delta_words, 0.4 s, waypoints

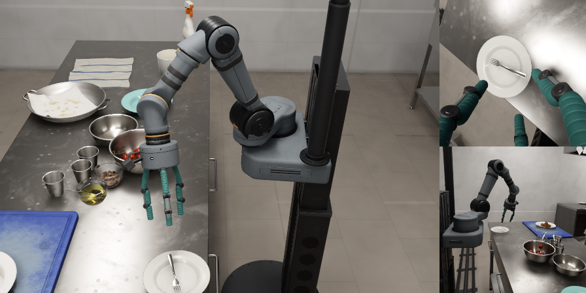R -126 871 943, 10 91 -41, -95 21 22, 80. Base. Camera 1018, 1 56 83, 100 -2 0

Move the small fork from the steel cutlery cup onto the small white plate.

done
